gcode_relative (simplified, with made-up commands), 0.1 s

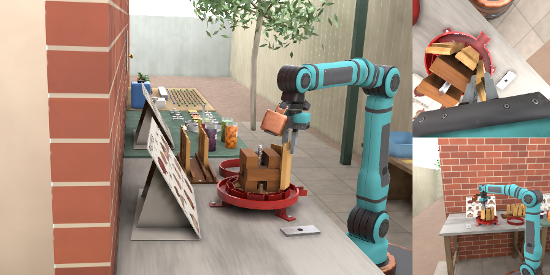R 564 294 203, 0 0 -100, -76 65 0, 15. Camera 1168 1720 594, -22 -95 -23, -98 22 4

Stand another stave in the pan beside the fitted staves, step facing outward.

G91 G1 X-0.2 Y0.4 Z-2.2 A0.0 B0.0 C0.0 S0.2
